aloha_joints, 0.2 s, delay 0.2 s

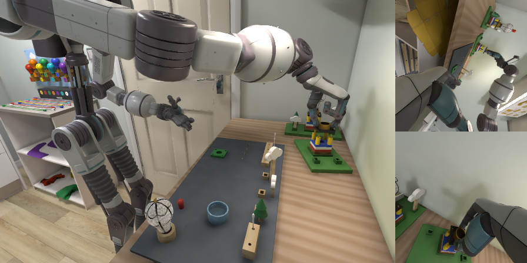R joints 78 12 -83 64 34 -70 74, 870 50 133, 2 0 -100, 98 -22 2, 16, tips 22 33 153, 23 82 155, 9 56 78. L joints -33 19 0 119 128 -44 40, 319 127 146, 30 -72 62, -69 29 66, 119, tips 21 14 152, 30 -130 154, 6 -130 154. Torso joints 564. Base. Camera 632 -689 415, -26 88 -40, 96 25 -7
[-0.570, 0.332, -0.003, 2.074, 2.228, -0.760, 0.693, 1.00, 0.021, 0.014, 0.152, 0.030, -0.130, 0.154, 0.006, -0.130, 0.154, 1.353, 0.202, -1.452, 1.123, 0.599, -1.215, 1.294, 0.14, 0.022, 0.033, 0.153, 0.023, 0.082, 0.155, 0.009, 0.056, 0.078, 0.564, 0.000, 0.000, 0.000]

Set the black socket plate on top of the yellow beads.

[-0.570, 0.332, -0.003, 2.075, 2.228, -0.760, 0.693, 1.00, 0.022, 0.014, 0.152, 0.030, -0.130, 0.154, 0.006, -0.130, 0.154, 1.349, 0.205, -1.457, 1.130, 0.582, -1.213, 1.306, 0.01, 0.023, 0.041, 0.151, 0.024, 0.074, 0.153, 0.009, 0.056, 0.078, 0.564, 0.000, 0.000, 0.000]
